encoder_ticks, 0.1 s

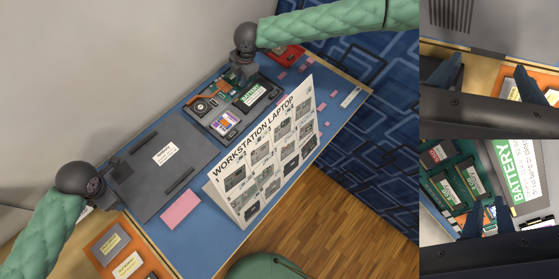R joints 84 66 -107 98 84 -68 134, 742 -498 70, 1 0 -100, -98 18 -1, 19. L joints 60 38 -76 104 66 -90 -27, 729 114 68, 0 0 -100, -100 0 0, 80. Torso joints 799. Base. Camera 401 -6 793, 31 -29 -90, -71 -70 -2
3006,2796,836,3160,3003,1275,3573,19,2734,2481,1181,3235,2797,1023,1744,80,799,0,0,2048

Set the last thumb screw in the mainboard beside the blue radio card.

2998,2854,839,3193,2995,1274,3537,19,2734,2481,1181,3234,2797,1023,1743,80,799,0,0,2048
